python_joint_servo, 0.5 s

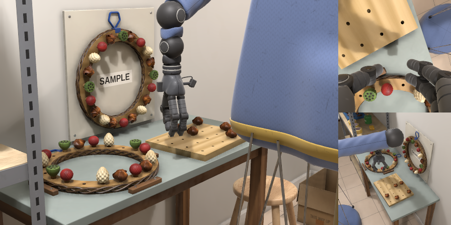R joints 106 29 -124 126 -61 -1 28, 574 -112 110, -3 1 -100, -89 46 3, 45, tips 0 -34 177, 15 33 178, -15 33 178. Torso joints 732. Base. Camera -429 1027 546, 65 -72 -25, -75 -67 0
arm.servo_j([1.856, 0.515, -2.165, 2.192, -1.056, -0.026, 0.494])
arm.gripper.move(0.045)
arm.move_thumb(0.000, -0.034, 0.177)
arm.move_index(0.015, 0.033, 0.178)
arm.move_middle(-0.015, 0.033, 0.178)
torso.move(0.732)
base.move(0.000, 0.000, 0.000)

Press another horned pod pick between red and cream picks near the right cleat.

arm.servo_j([1.940, 0.808, -2.306, 2.278, -1.065, -0.072, -0.056])
arm.gripper.move(0.044)
arm.move_thumb(0.000, -0.035, 0.177)
arm.move_index(0.015, 0.034, 0.179)
arm.move_middle(-0.015, 0.032, 0.178)
